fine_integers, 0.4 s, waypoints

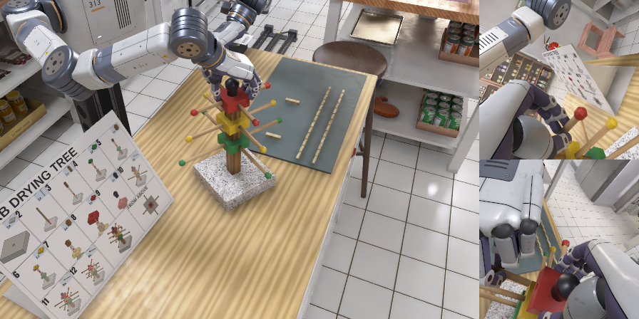R 661 -37 298, -13 5 -99, 37 93 0, 54, tips 16 11 124, 21 79 125, 4 82 125, -12 84 121, -27 76 109. L 580 -13 286, 30 -34 -89, 27 93 -26, 4, tips 15 -37 124, 24 -56 125, 6 -56 125, -10 -42 56, -22 -42 51. Base. Camera 1229 -622 882, -48 52 -70, 73 68 1
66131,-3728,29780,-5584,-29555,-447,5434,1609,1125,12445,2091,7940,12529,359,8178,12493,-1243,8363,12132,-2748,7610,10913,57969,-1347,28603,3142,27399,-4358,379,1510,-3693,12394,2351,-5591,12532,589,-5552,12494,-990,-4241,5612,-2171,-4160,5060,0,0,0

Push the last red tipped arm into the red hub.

66128,-3675,29768,-5590,-29548,-436,3986,1787,4616,11631,2023,5875,12145,449,6955,12230,-1226,7973,12124,-2741,7593,10913,58164,-1447,28717,3219,27350,-4372,0,1611,-5293,11794,2197,-4696,12238,524,-4870,12156,-1022,-4183,5634,-2097,-4084,5098,2,4,-1
